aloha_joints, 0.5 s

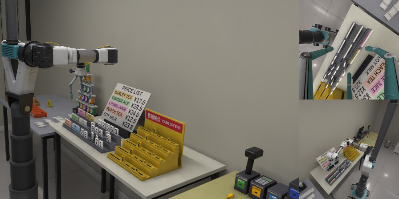R joints 89 18 -95 108 88 -85 105, 498 63 264, 0 0 -100, 97 -26 0, 121, tips 0 -66 200, 58 34 200, -58 34 200. Torso joints 526. Base. Camera -898 -1525 774, 79 56 -24, 59 -80 6
[1.559, 0.308, -1.663, 1.878, 1.528, -1.487, 1.834, 0.69, 0.000, -0.066, 0.200, 0.058, 0.034, 0.200, -0.058, 0.034, 0.200, 0.526, 0.000, 0.000, 0.000]

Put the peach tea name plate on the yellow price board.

[1.452, 0.177, -1.732, 1.768, 1.414, -1.419, 1.872, 0.44, 0.000, -0.043, 0.200, 0.038, 0.022, 0.200, -0.038, 0.022, 0.200, 0.527, 0.000, 0.000, 0.000]
